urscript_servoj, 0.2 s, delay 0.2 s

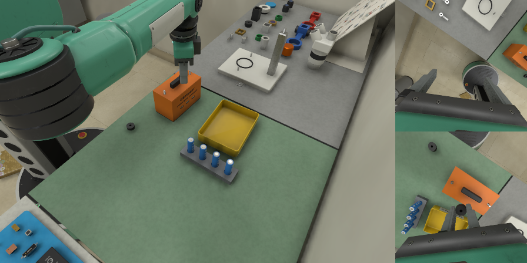R joints 101 12 -97 93 -80 85 -117, 550 46 146, 0 0 -100, -28 96 0, 24. L joints 120 70 -94 110 108 -109 42, 479 403 304, 0 0 -100, 0 -100 0, 110. Torso joints 532. Camera 686 -494 582, -10 62 -78, 98 19 3
servoj([1.7637, 0.2113, -1.6933, 1.6151, -1.3877, 1.4820, -2.0426]) # right
rq_move(200) # right
servoj([2.0929, 1.2268, -1.6388, 1.9121, 1.8893, -1.9046, 0.7337]) # left
rq_move(0) # left
set_torso([0.532])

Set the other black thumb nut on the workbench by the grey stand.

servoj([1.7530, 0.4157, -1.7539, 1.7684, -1.4233, 1.4333, -1.5411]) # right
rq_move(222) # right
servoj([2.0930, 1.2282, -1.6389, 1.9119, 1.8887, -1.9047, 0.7323]) # left
